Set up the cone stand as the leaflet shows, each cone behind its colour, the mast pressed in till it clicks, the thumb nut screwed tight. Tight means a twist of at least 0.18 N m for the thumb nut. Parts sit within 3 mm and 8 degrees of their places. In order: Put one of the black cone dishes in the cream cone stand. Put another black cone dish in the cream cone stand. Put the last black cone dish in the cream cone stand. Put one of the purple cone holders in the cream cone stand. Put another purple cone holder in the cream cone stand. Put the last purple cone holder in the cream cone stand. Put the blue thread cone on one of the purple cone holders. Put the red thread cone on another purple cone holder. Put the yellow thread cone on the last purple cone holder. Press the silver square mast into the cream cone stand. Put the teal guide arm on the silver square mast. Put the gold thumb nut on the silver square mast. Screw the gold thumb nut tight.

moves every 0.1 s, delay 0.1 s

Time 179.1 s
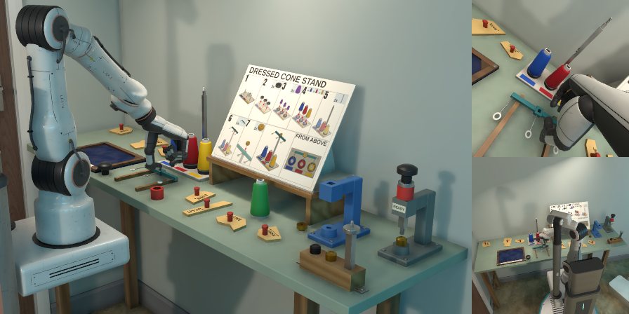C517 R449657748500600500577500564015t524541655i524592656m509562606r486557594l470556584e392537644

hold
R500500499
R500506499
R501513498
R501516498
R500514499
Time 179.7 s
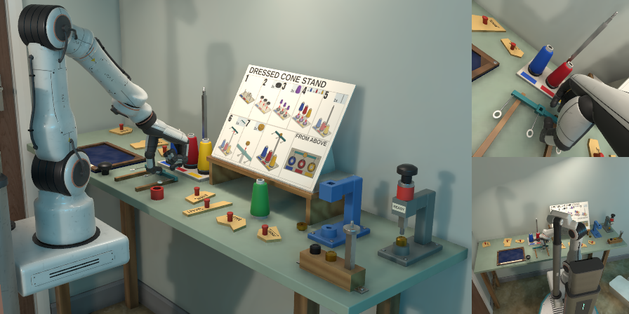C517 R449662748500600500577500564015t524541655i524592656m509562606r486557594l470556584e393537647

R500508500
R500502500
hold
hold
Rt500505500i501495500
hold
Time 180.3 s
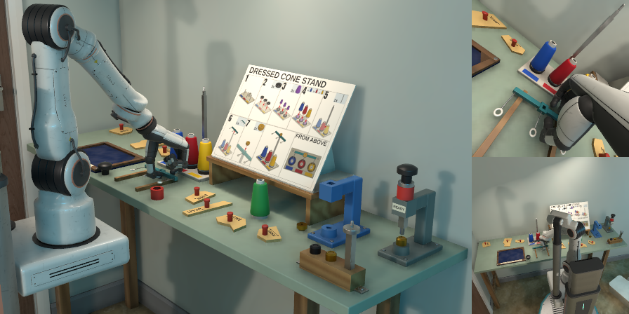C517 R449664748500600500577500564015t524541655i524592656m509562606r486557594l470556584e394537648

hold
Rt500502500i500495500
hold
Rt500502500i500495500
Rt500503500i501495500
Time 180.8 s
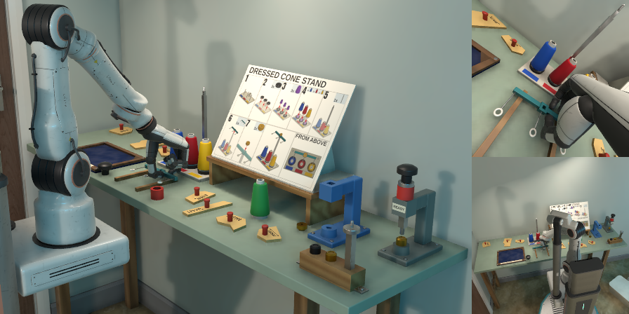C517 R449664748500600500577500564006t525546655i525585657m509562605r486557594l470556584e394537648

Rt500503500i501495500
Rt500504500i501495500
Rt500504500i500495500
Rt500501499i500498499
Rt501507496i501493495m500500496r500500497l500500497
Rt501512493i502488492m500499495r500500496l501500496
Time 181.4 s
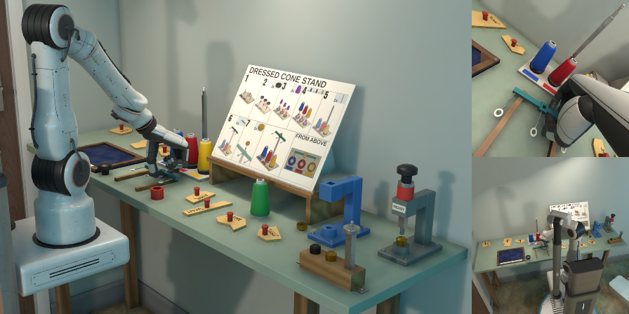C517 R449664748500600500577500564000t524550655i526580658m509562605r486557594l470556584e394537648

Rt502514493i503487492m500500495r500500496
Ri503487493m500500495r500500496l501501496
Rt502513495m500500496r499500496
Rm500500496r499500496l501501497
Ri501487493m500500496r500501496l500501497
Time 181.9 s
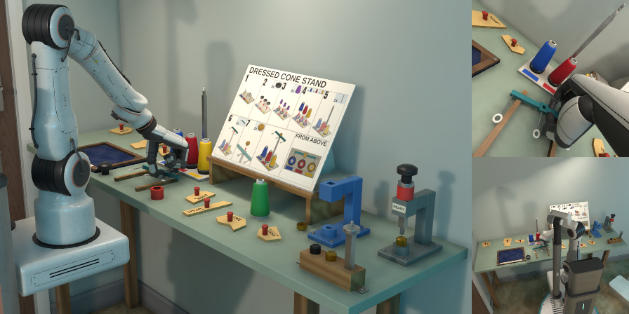C517 R449664748500600500577500564000t525551653i528578656m509562598r486557587l470556578e394537648

Rm500500496r500501496l500501497
R500495499m500500496r500501496l500501497
R500486499m500501496r500501497l500501497
R502473500501501500500
R503460501501502499500m500502498r499502498l500501498
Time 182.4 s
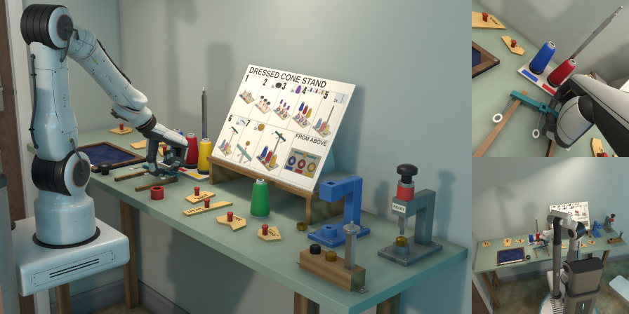C517 R449662748500600500577500564000t524552653i527579656m509562591r486558582l469558574e393537646

R507451504500503499500
R512446509500503500500
R517445513500503500500r500502499
R518447514500503500500
R516453513500503500500
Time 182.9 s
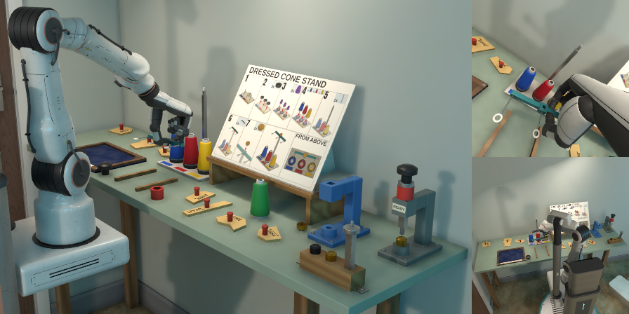C517 R455633752502600501580498560000t524552653i527578656m509564589r486561580l469559572e389538639

R513463510500502499500
R509475507
R506484504500501500500
R505485503500501500500
R508479505
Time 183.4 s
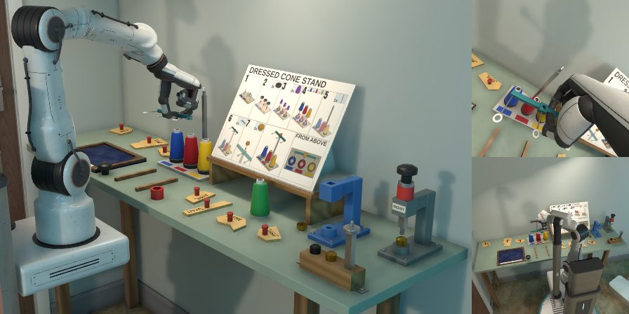C517 R460619756502600501582498557000t524552653i527578656m509564589r486561579l469559572e390537641

R513468509500501499500
R517459514500502499500
R522453519501503499500
R527453522
R531463526
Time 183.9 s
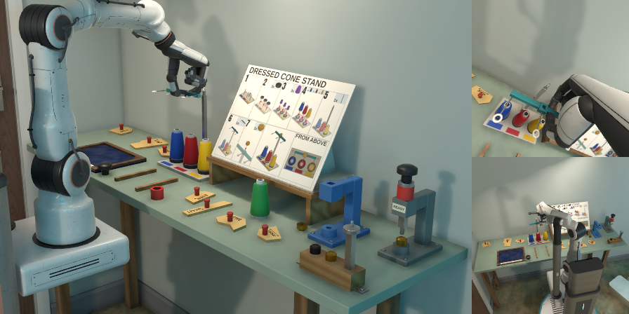C517 R469598764503600502584496554000t524552653i527578656m509564589r486561579l469559572e395537651

R533479529501500499500
R527497524
R516510513
R506512504
R501506500
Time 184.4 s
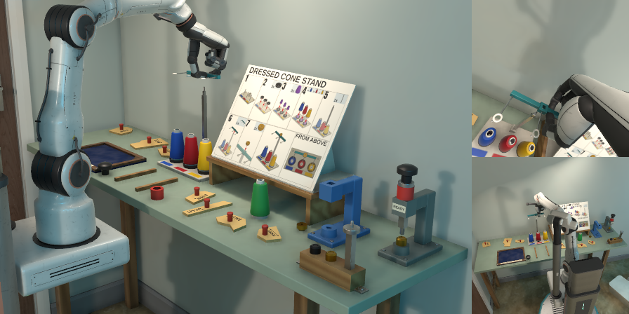C517 R482592775503600501584496554000t524552653i527578656m509564589r486561579l469559572e403538664

hold
hold
hold
hold
R499499498t504513495
hold
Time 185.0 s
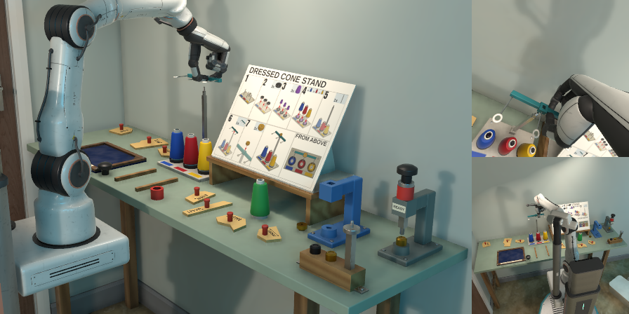C517 R483594776504600502584495554000t524552653i527578656m509564589r486561579l469559572e402538663

hold
hold
R501505498501498501500
R502510497502496501500
R502508497
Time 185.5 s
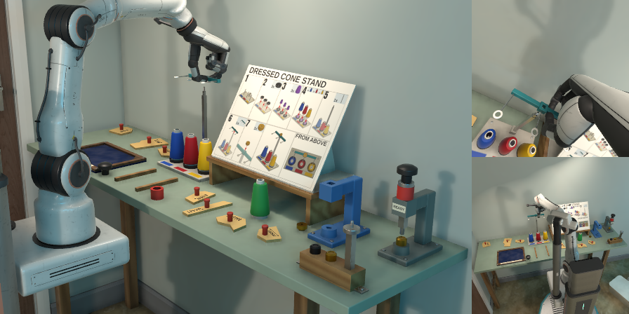C517 R483596776504600503583495556000t526552654i527579656m509564589r486561579l469559572e402538662

hold
hold
hold
R499501499
R499504499
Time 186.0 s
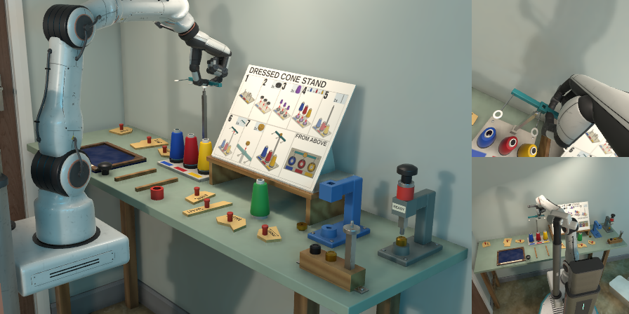C517 R483597775504600504582495557000t526552654i527579656m509564589r486561579l469559572e402538662

R499505499
R500504498
R500503498
R500504498
R500504499
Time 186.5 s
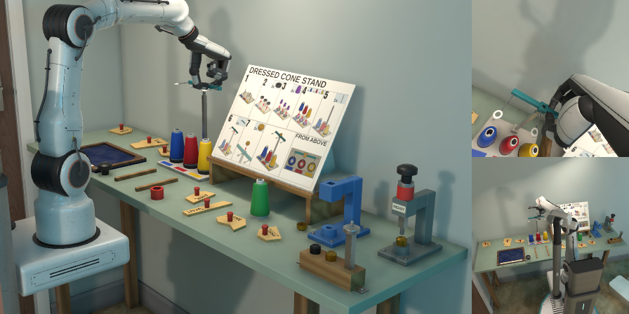C517 R483600775504600504582495557000t526552654i527579656m509564589r486561579l469559572e402538662

R500504499
R500504499
R500504499
R500504499
R499504499
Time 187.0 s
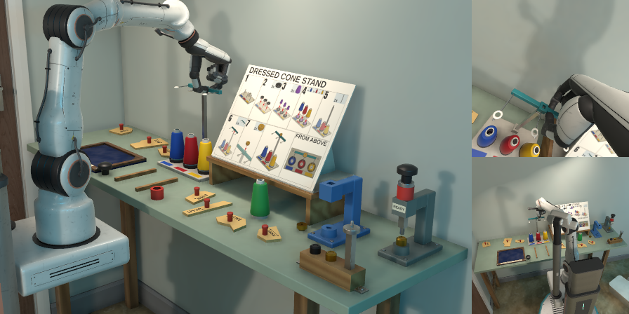C517 R483603775504600504582495557000t525552654i527579656m509564589r486561579l469559572e402538662

R500505499500499500500
R500505499
R501505499500499500500
R500504499501498500500
R500504499
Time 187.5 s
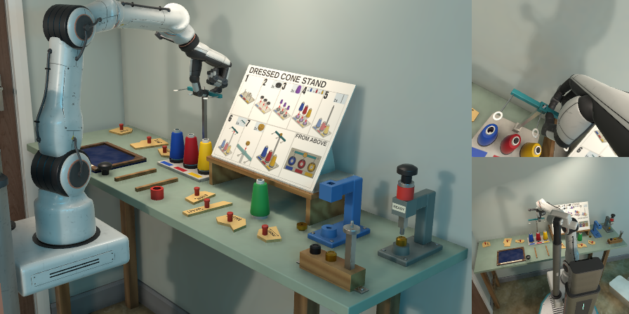C517 R483606775503600504581495558000t525552654i527578656m509564589r486561579l469559572e402538662

R500503499
R500503499
hold
R500499499
hold
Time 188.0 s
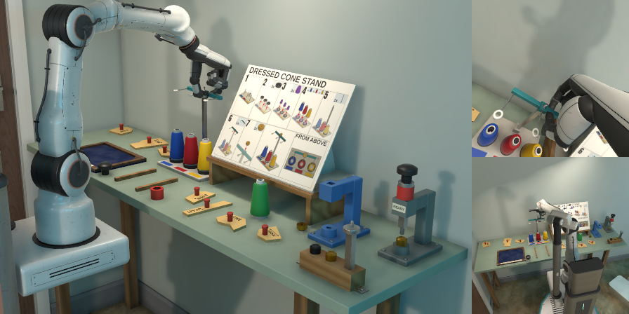C517 R483607775503600505580494559000t525552653i527578656m509564589r486561579l469559572e402538662

hold
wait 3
Rt502511496i501488494
Rt501505498i500495497
Rt500499500i501500500
Ri501501500
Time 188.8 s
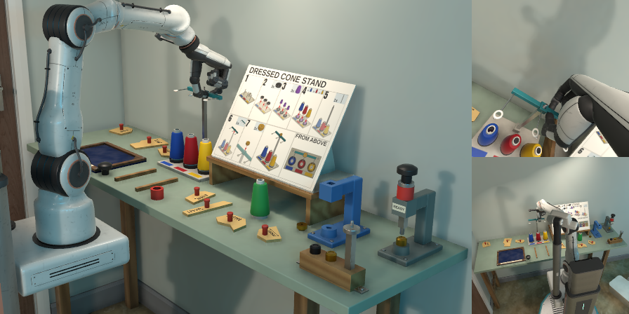C517 R483607776503600505580494559000t525551654i526579656m509564589r486561579l469559572e402538662

Rt501499500i501502500
Rt501498500i500502500
Rt500496500i499505500m500500501r500500501l500500501
Rt499490502i498510500m500499507r500500504l500499502
Rt499493500i498508500m500497510r500496508l501497507
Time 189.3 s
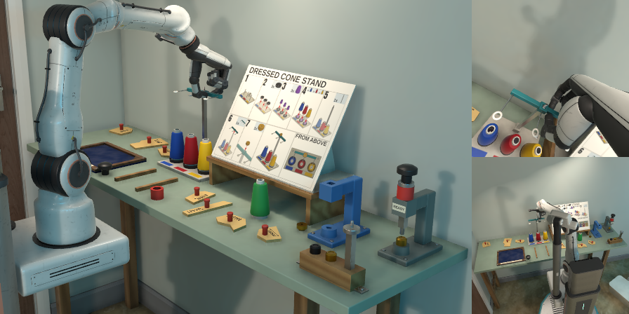C517 R483607776503600505580495559006t525547654i527584656m509564590r486561580l469559572e402538662

Rt499498500m500498511r500498505l502496507
Ri499501500m500500508r500497508l501498507
Rm500501505r500499507l500500505
Rm500500503l500501504
Rm500500502l501500503
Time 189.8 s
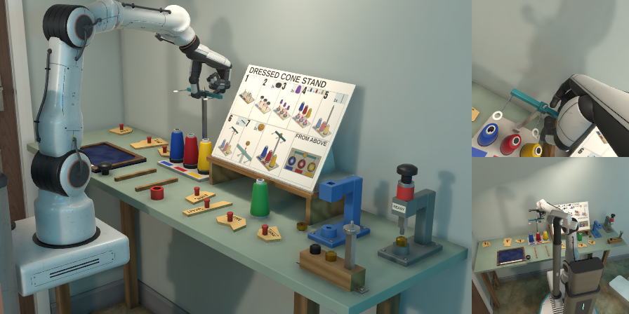C517 R483607776503600505580495559012t524543654i525591656m509562604r486557592l469556582e402538662

Rr500500501
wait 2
R500494499
R500488499
R500478498
R500470499
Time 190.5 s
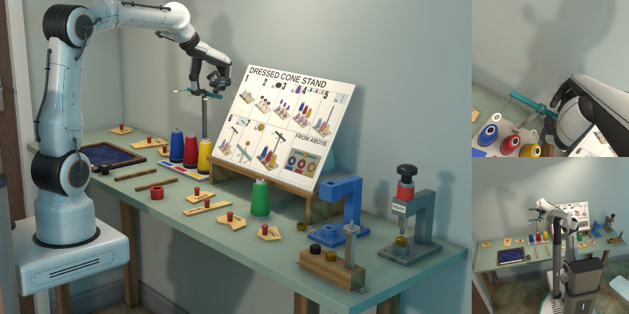C517 R483602776503600505580494559012t524543654i525591656m509562605r486557594l470555584e402538661

R500471499
R499479499
R496485496
R492485493
R488489489
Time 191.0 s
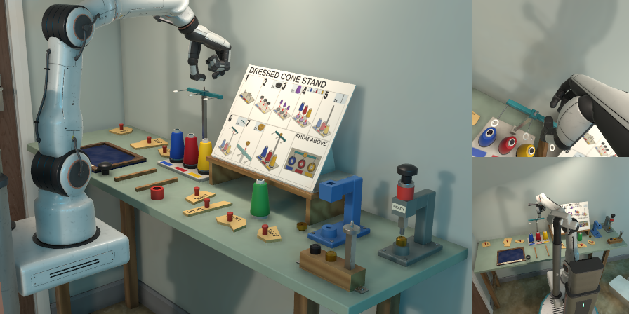C517 R482592775503600505580494559012t524543654i525591656m509562605r486557594l470555584e402538661

R486494486
R489498489
hold
R500500499499500501500
hold
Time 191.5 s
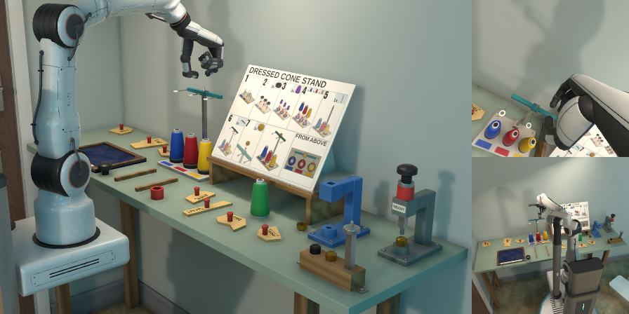C517 R477589771504600505580494559012t524543654i525591656m509562605r486557594l470555584e398537656

R500499499
hold
Rt500497504i499504506
Rt500485515i497519517
Rt500463522i496540521
Rt500455517i498547512
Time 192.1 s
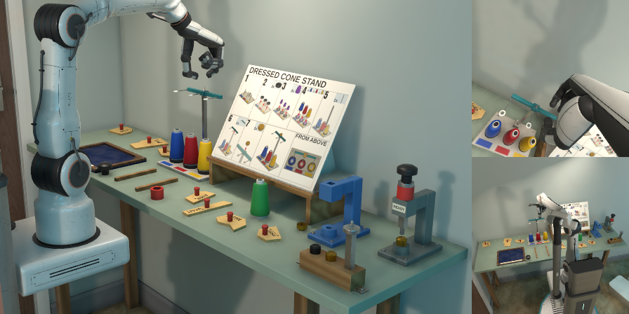C517 R477589771503600504581495559021t524538661i523598665m509562605r486557594l470555584e398537656

Rt499459505i501530503
Rt497478498i501516497
Rt498490497
hold
hold
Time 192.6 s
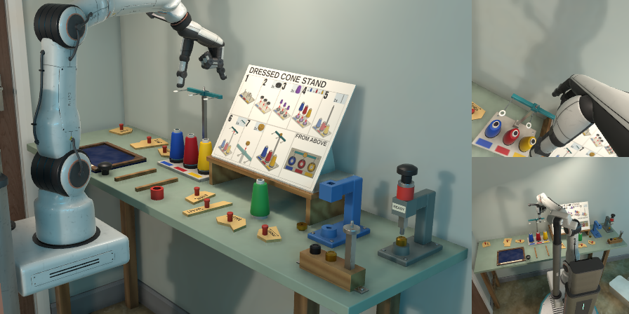C517 R477589771503600504581495559098t522485675i521648676m509562605r486557594l470555584e398537656

hold
R500499498t499502501
R503496494502502501500t500513502i500494502
R506492487504504502500t500518502i500489502
R511488478506506503500
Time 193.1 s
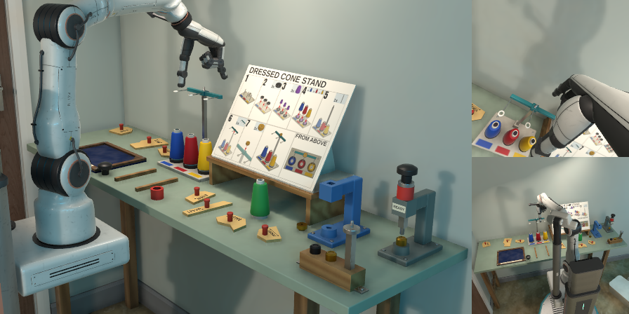C517 R478589769502600506582495557089t522493677i521645677m509562605r486557594l470555584e398537656

R515484470508509504500t500510500i500489500
R520481462510512505500t500511500i500490500
R523478455512514505500t500512500i500489500
R525481450512515505500t500511500i500489500
R525486449511515505500t500509500i500490500
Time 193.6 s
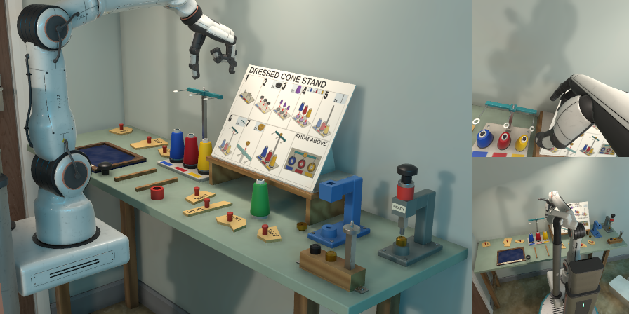C517 R489578749496596527593494536057t522514677i522624678m509562605r486557594l470555584e389537644

R525492449509515504500t500508500i500490500
R526497448508515503500t500508500i500489500
R525503448506514503500t500508500i500489500
R524508448504514502500t500509500i500488500
R523513450502514501500t500504500i500494500
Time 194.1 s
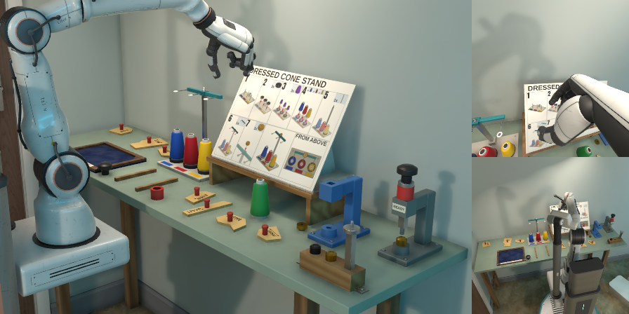C517 R501577725498591542599497512038t522526677i522609678m509562605r486557594l470555584e381538642

R523517450501513501500t500505499i501493499m500500499r500500499l500500499
R523520451501513500500t500501500i500497500m500500501r499500500l500500501
R522522452500513500500i500498500m500500501l500500501
R521523453499512500500t500510498i500490498m500500498r500500498l500500499
R521523454499512500500t499502500i499498500m499500500r501500500l501500500
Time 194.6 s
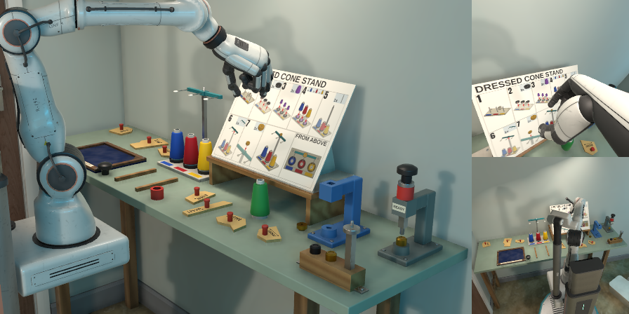C517 R514586699507589545599498488030t522530677i522601678m509562606r485557594l470555585e376539644

R521525454499512500500t500506499i500495499m500500499l501500499
R521527456498512501500t499497501i499504501m500500502r500500501l500500501
R521531458496512502500t500498500
R521533461494511502500
R520537464492510503500t500499500
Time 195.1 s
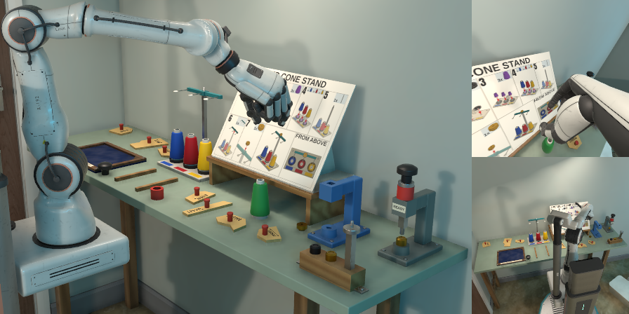C517 R527603672515591540594500465026t521533676i521600678m509561606r486557594l469555585e383538648

R519539468491509504500l501500500
R518543471489508505500
R517546475487508505500
R516548481485507506500
R515549485485505507500
